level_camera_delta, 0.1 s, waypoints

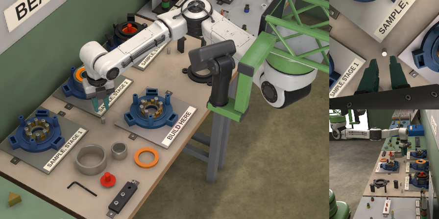R -209 1287 1208, 0 100 0, 94 0 33, 25. Base. Camera 1364, 0 73 68, 100 0 0

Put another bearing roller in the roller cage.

R500508500500499500500 B500500500
